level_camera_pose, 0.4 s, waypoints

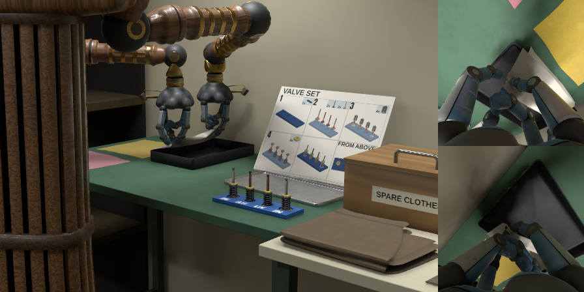R -13 455 2536, 0 100 0, -66 0 -75, 0, tips 0 35 115, 10 0 179, 0 -7 140, -9 0 178. L -148 454 2383, 0 100 0, -75 0 66, 0, tips 0 9 178, 37 0 179, 0 -10 178, 26 0 114. Base. Camera 1377, 0 20 98, 100 0 0
R497614884500600500434500425000t500500500i500500500m500500500r500500500 L463614846500600500425500566000t500500500i500500500m500500500r500500500 B500500500

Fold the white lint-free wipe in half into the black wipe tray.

R499615882500600500434500425000t500499504i495500497m500494490r504500498 L465615844500600500425500566000t500497498m500508496
